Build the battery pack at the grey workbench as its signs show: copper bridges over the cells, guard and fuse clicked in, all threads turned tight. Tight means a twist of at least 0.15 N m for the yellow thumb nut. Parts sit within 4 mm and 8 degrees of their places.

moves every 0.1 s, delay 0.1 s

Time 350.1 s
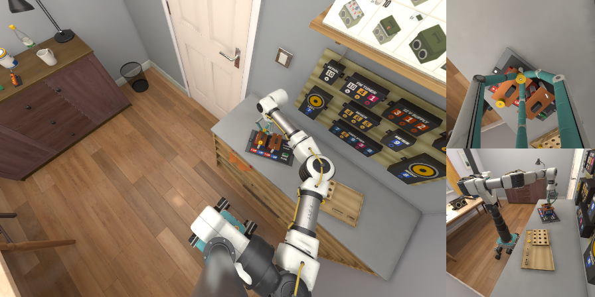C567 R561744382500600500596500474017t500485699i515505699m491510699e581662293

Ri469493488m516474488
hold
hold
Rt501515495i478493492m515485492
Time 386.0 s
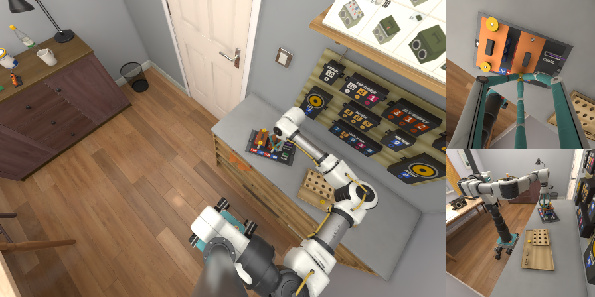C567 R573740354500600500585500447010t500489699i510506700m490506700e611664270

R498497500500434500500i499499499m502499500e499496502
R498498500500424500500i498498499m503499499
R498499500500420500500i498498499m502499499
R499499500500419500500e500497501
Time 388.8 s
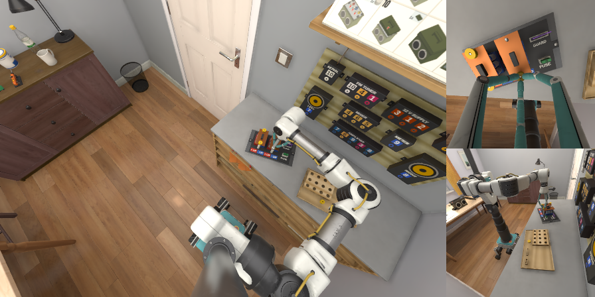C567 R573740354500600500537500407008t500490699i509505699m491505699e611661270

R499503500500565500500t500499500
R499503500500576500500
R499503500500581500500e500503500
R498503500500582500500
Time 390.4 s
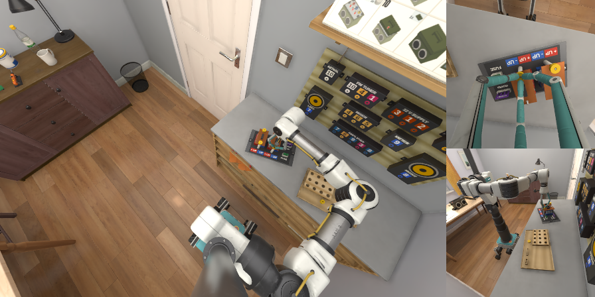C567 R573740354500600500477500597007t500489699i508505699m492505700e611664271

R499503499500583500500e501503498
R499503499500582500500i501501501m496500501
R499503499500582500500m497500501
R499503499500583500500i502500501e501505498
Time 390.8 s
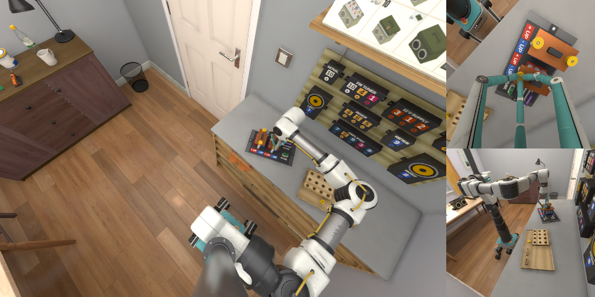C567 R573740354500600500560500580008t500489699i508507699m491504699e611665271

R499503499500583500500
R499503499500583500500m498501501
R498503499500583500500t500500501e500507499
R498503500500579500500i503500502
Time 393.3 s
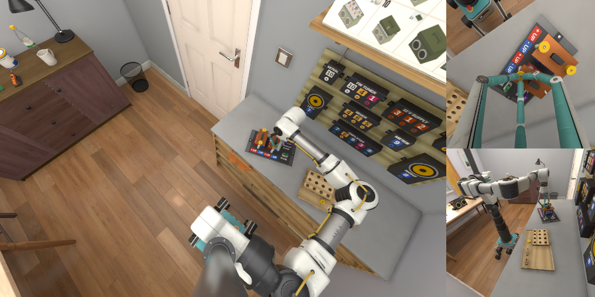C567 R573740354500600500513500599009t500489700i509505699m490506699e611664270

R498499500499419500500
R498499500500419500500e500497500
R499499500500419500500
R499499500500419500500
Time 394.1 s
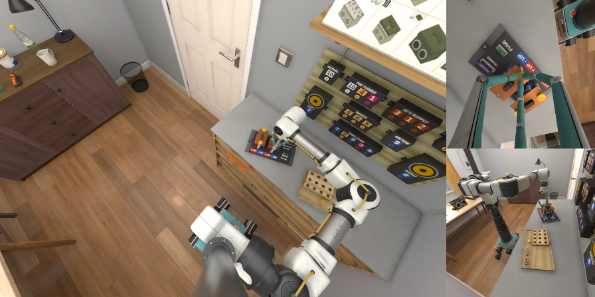C567 R573739354500600500401500483009t500489700i509505699m490506699e611662270

R498499500500419500500
R498499500500419500500
R498499499500418500500e500498500
R499499500500418500500
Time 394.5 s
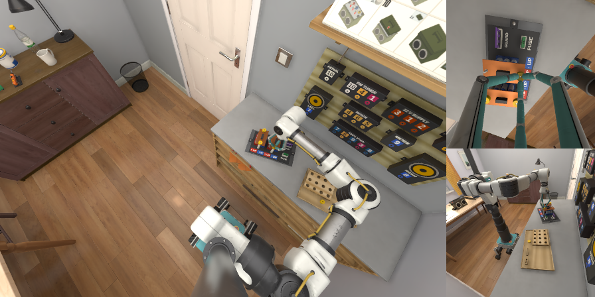C567 R573739354500600500450500413009t500489700i509505699m490506699e611661270

R499499500500419500500
R499500500501423500500e501499499
R499503500501443500500
R499505499501470500500
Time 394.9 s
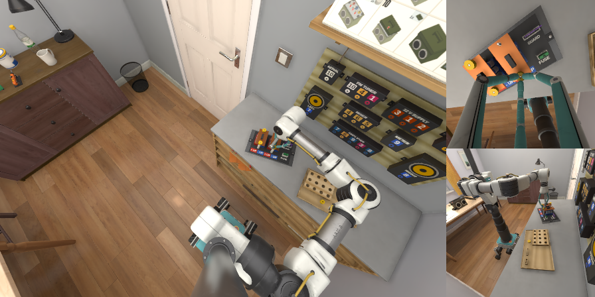C567 R573740354500600500529500404009t500489700i509505699m490506699e611661270

R499505500500510500500
R498503500500543500500
R498503500500566500500e499504501
R498503499500576500500m500499501
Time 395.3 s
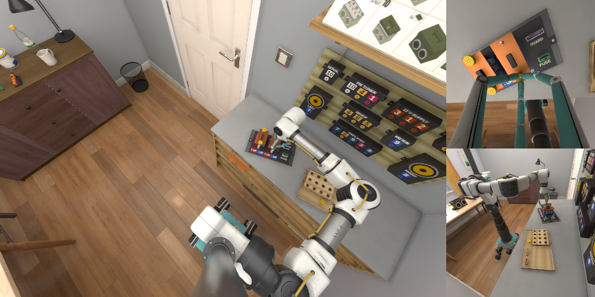C567 R573740354500600500514500401009t500489700i509504699m491507699e611662270

R498503499500580500500
R498503500500582500500m500498501e499504501
R499503500500583500500i499502501
R499503500500583500500m499498501
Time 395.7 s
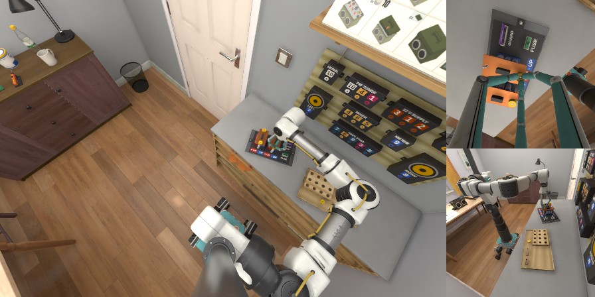C567 R573741354500600500435500424008t500489700i510504699m492506699e611663271

R499503500500583500500e500504500
R499503500500583500500m498497501
R499503500499583500500i500502501
R499503500500583500500e500504500
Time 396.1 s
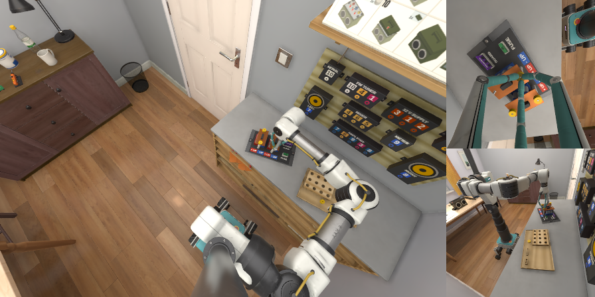C567 R573740354500600501400500502008t500489700i509505699m492506700e611663271

R500503500500583500500m497498500
R500503499500583500500m497498500
R500503499500583500500t500501500e501505498
R499503499500583500500m498499501
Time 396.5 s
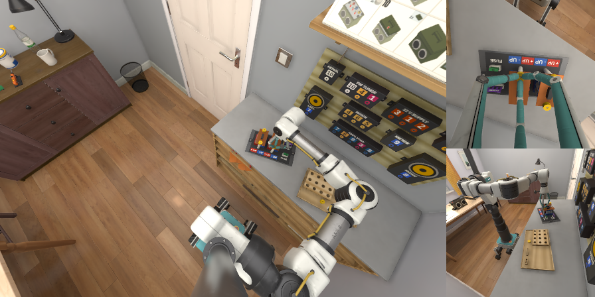C567 R573740354500600501438500578008t500489700i509505699m491504699e611664271

R499503500500583500500i500503501
R499503500500583500500m498500501e499505501
R499503500500582500500
R499503499500583500500m498501501
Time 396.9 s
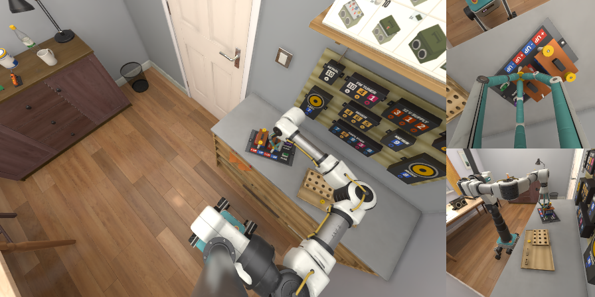C567 R573741354500600501532499595008t500489700i509505699m490503699e611665271

R499503499500583500500e500506499
R499503499500583500500i501503501m499502501
R499503499500583500500
R499503499500583501500e501507498
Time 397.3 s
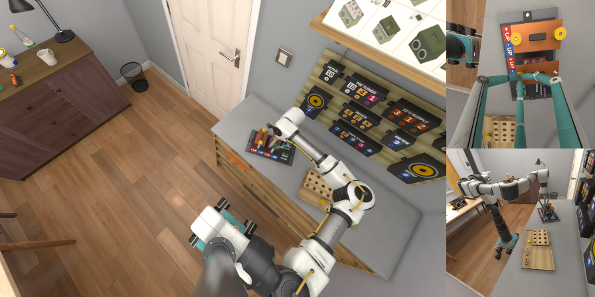C567 R573741354501600500589499546008t500490700i508505699m490504699e611667270

R499503499500583501500m499502501
R499503499500579500500i502503501
R499503499500558500500
R499503500500535500500
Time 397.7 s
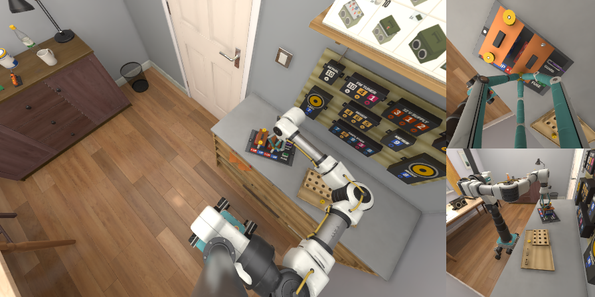C567 R573741354500600500590500456008t500490700i509506699m491505699e611669270

hold
hold
Ri502502501
hold
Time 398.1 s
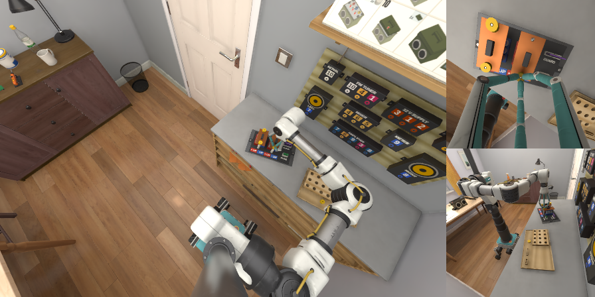C567 R573741354500600501583500445008t500490700i509506699m491506699e611669270

R499502499
R499499499
R499496499499496500500i502501501
R499496500499476500500e500495500
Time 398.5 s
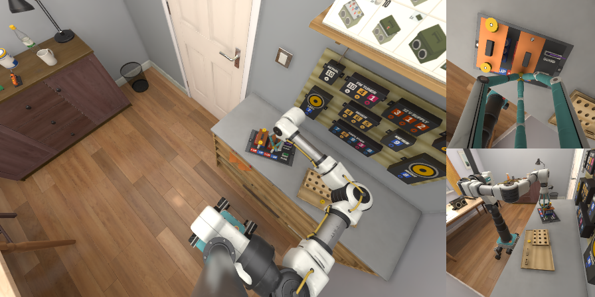C567 R573740354500600500583500445008t500490700i509506700m491505700e611669270

R499496500500452500500e501492500
R499497500500434500500i499499499m500500499e501492500
R499498499500424500500m501499499
R499499499500421500500
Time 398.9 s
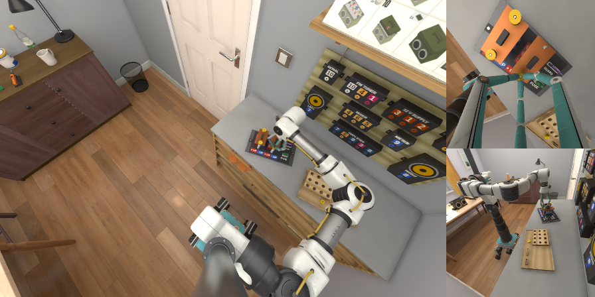C567 R573740354500600500600500491009t500490700i510506700m490506700e611667270

R499499500500419500500i500499500e500496500
R498499500500419500500
R498499500500419500500
R498499500500419500500e500496500
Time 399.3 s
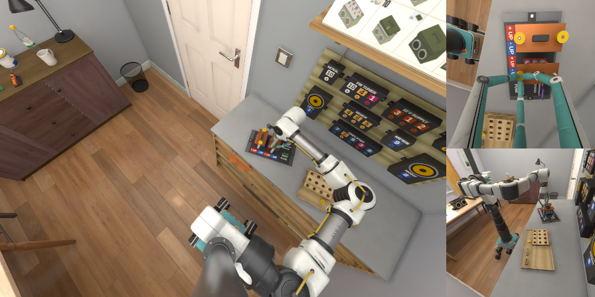C567 R573740354500600500563500577008t500490700i509505699m491505699e611666270

R499499500500418500500
R499498500500418500500
R499499500500418500500e501496499
R499499500500419500500
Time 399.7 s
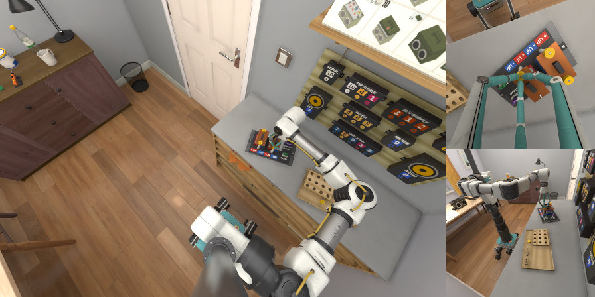C567 R573740354500600500480500598008t500490700i509505699m491505699e611665270

R499499500500419500500
R498499499500419500500e500497500
R498499499500418499500
R498499500500418499500
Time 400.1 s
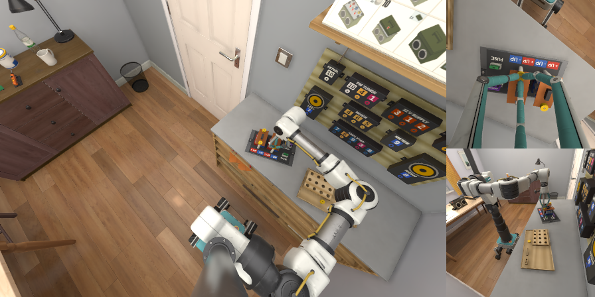C567 R573740354500600500418500557008t500490700i509505699m491505699e611664270

R498499500500418500500e500497500
R499499500500419500500
R499499500500419500500
R499499500500419500500e500497500
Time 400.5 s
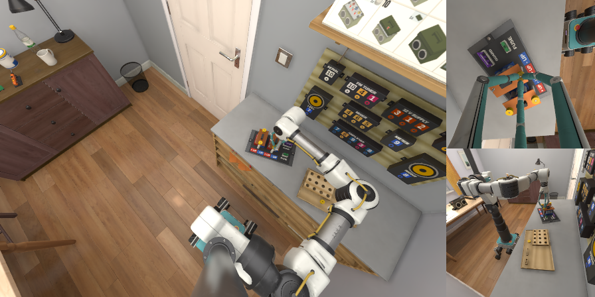C567 R573740354500600500404500473008t500490700i509505699m491505699e611663270

R499499500500419500500
R499499500500419500500
R498499499500419500500
R498499499500418500500e500498500
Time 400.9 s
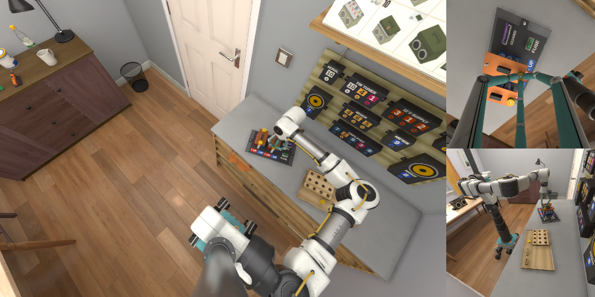C567 R573740354500600500459500409008t500490700i509505699m491505699e611662270

R498500499500422500500
R499503500500443500500
R499506500500471500500
R499506500500510500500
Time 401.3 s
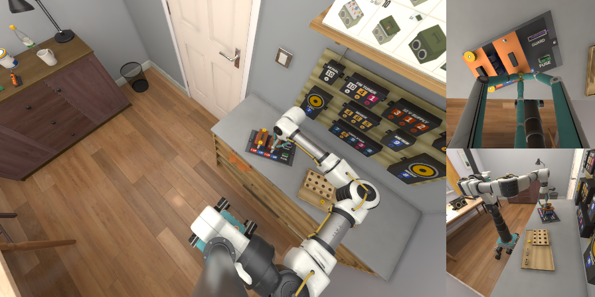C567 R573741354500600500536500407008t500490700i509505699m491505699e611662270

R499503500501543500500e500503501
R499503500500565500500
R499503500500576500500t500499500
R499503500500581500500e500504500
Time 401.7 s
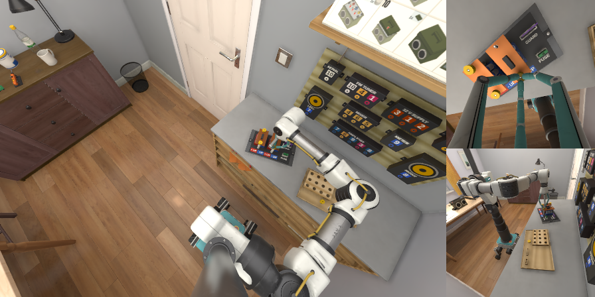C567 R573741354500600500494500400008t500490699i509505699m491506699e611663271

R499503500500582500500
R499503500500583500500
R499502500500583500500i499501501m499499501e500504500
R499502500500583500500
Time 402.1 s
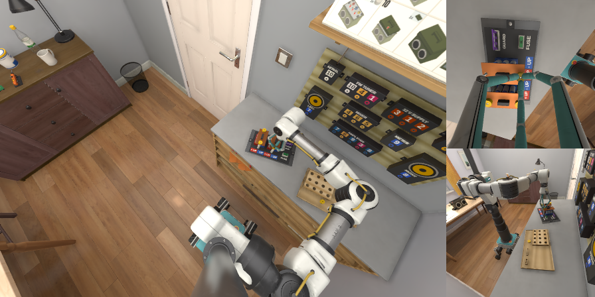C567 R573741354500600500420500441008t500489699i510504699m492506699e611664271

R499503500500583500500
R499503500500583500500i499502501e500504500
R499503500500583500500m498498501
R499503500500583500500
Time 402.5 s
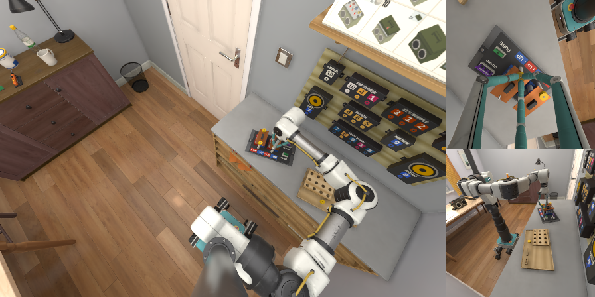C567 R573741354500600500403500524008t500489699i510505699m492506699e611665271

R499503500500583500500
R499503500500583500500e499506501
R499503500500583500500
R500503500499583500500m497499500
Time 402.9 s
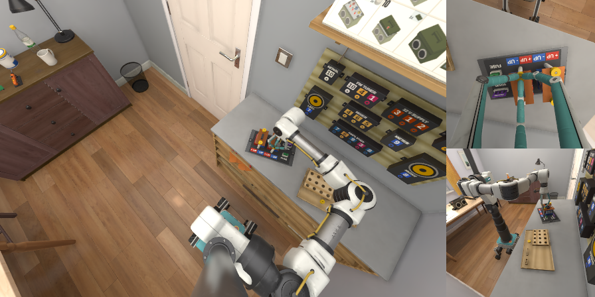C567 R573741354500600501467500594007t500489699i509504699m492505700e611666270

R500503499500583500500i499503500e500506500
R500503499500583500500
R499503499500583500500i500503501m498500501
R499503499500583500500e500507499
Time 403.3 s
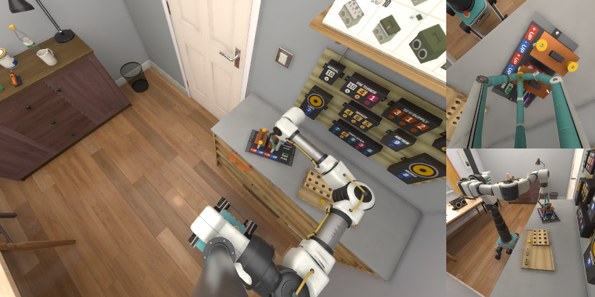C567 R573741354500600500552500585007t500490699i508505699m491504699e611667270

R499503499500583500500
R499503499500582500500i501502501m498501501
R499503499500582500500e499507500
R499503499500583500500m499501501
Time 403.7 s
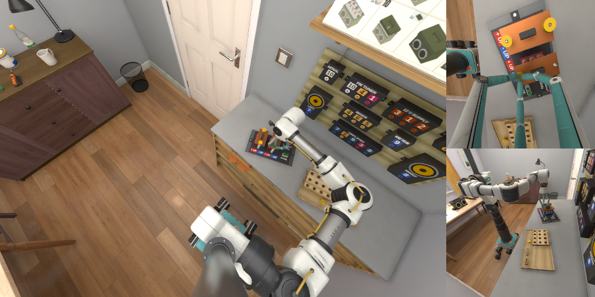C567 R573741354500600500597500525008t500489699i508505699m490505699e611669270

R499503499500579500500
R499503499500559500500i502502501
hold
hold
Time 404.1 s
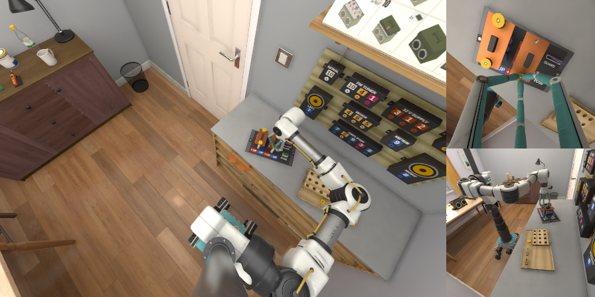C567 R573741354500600500588500452008t500489699i508505699m491505699e611671270

hold
R499503500500503500500
hold
hold
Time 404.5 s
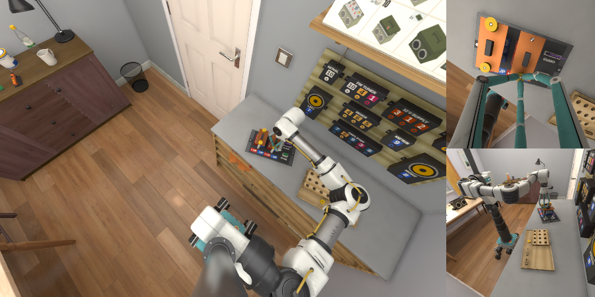C567 R573741354500600500583500445008t500489699i508505699m491505699e610672270

R499499500i502503501
R499496499500497500500
R499495499500476500500i503502501e501493501
R499496499500452500500m499501501e501492501
R498496500500434500500i500499500e501492500
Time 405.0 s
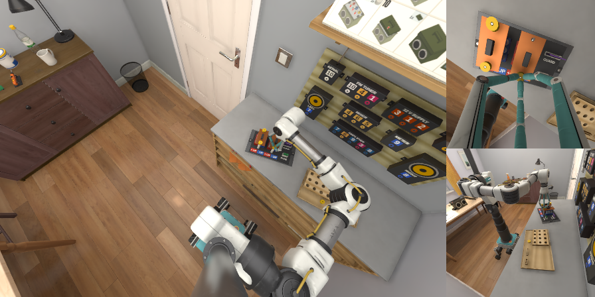C567 R573740354500600500587500450010t500489699i510507700m490505700e610671270

R498498500500424500500i498498499m501500499e500492502
R498499500500421500500
R499499500500419500500
R499499500500419500500
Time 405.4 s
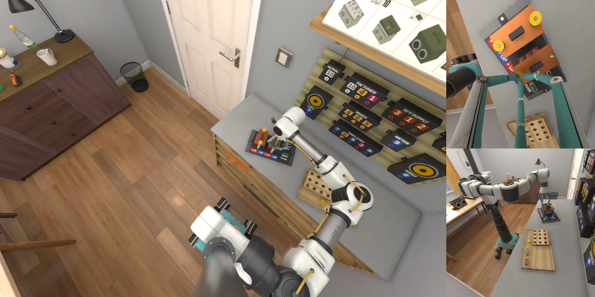C567 R573740354500600500594500533009t500489699i509506699m491506699e611668270

R499499499500419500500e500495501
R498499499500419500500
R498499500500419499500
R498499500500418499500
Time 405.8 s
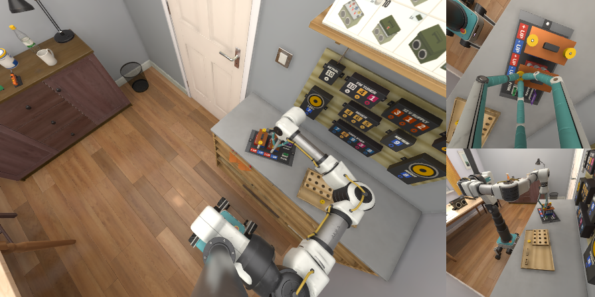C567 R573740354500600500535500594009t500489699i509506699m491506699e611667270

R499499500500418499500e500495501
R499499500499418500500
R499499500499419500500
R499499500500419500500e500496501
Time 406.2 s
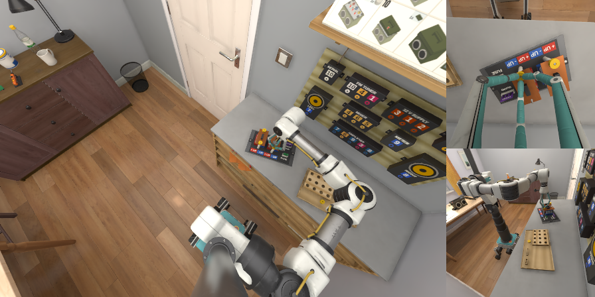C567 R573740354500600500460500591009t500489699i509506699m491506699e611666270

R498499500500419500500
R499499499500418500500
R498499499500418500500e500496500
R498499499500419500500
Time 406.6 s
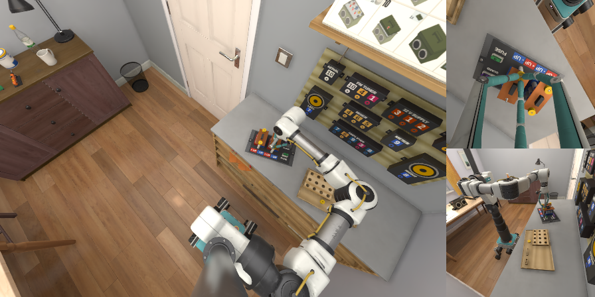C567 R573740354500600500401500517009t500489699i509506699m491506699e611664270

R498499500500419500500
R499499500500419500500
R499499500500418500500e499497502
R499499500500418500500
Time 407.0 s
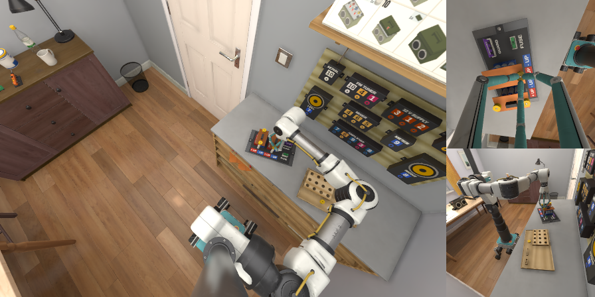C567 R573740354500600500424500435009t500489699i509506699m491506699e611664270

R499499500501419500500
R499499500501419500500e500497501
R499499500500423500500
R499502500500443499500
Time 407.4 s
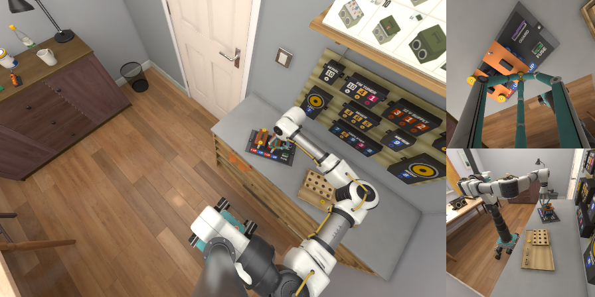C567 R573740354500600500491500400009t500489699i509506699m491506699e611663270

R498506499500470499500
R498506499500510500500
R499503499500543500500
R499502500500566500500e500504500
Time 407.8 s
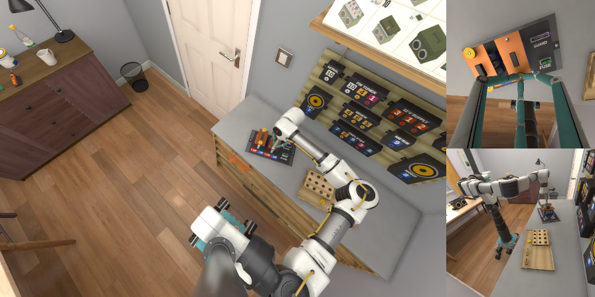C567 R573741354500600500534500406008t500489699i509505699m491506699e611663270

R499502500500576500500i500501501m499499501
R498502500500580500500
R498502500500582500500e500504499
R499503500500583500500i500502501m499498501
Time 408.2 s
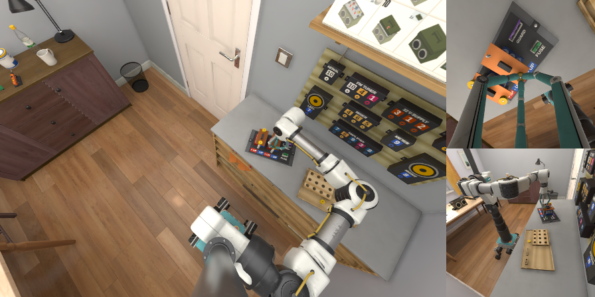C567 R573741354500600500452500412008t500489699i509504699m492506699e611664271

R499503500500583500500
R499503500500583500500e500505500
R499503500500583500500m498498501
R499503500500583500500
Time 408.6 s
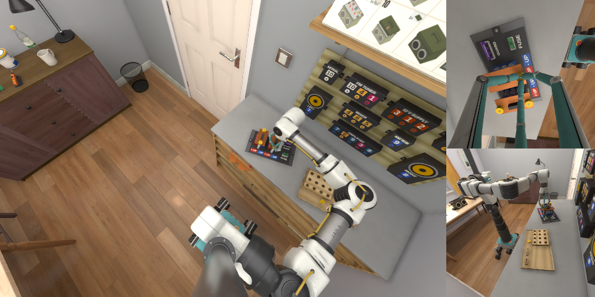C567 R573741354500600500405500470008t500489699i510505699m492505699e611665271

R499503500500583500500i499502501e499506501
R499503500500583500500
R499503500500583500500i499503501
R499503500500583500500i500504501m497499501e499506501
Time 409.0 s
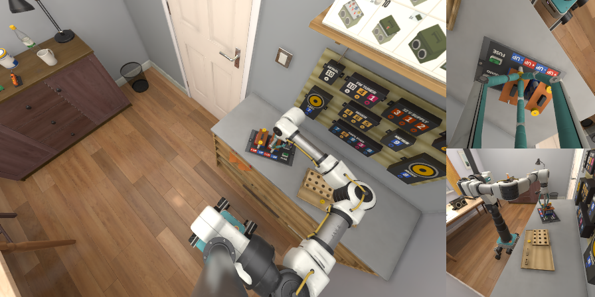C567 R573741354500600500423500564007t500489699i509503699m492505699e611667271

R499503499500583500500
R499503499500583500500i500505501m496500501
R499503499500583500500e500507499
R499503499500583500500i500505501
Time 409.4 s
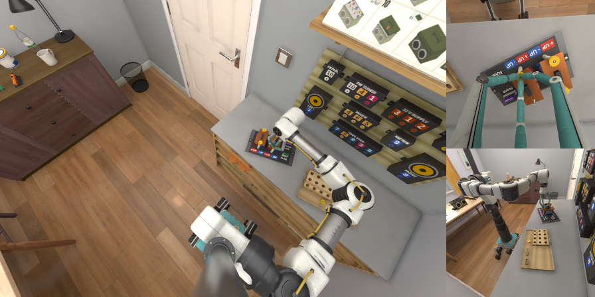C567 R573741354500600501500499600007t500489699i508505699m492506699e611668270

R500503499500583500500i501504501
R500503499500583500500t500501500i501504501m495498501e499509500
R500503499500583500500i502504501m495498501
R499503499500583501500m495498501e500507499
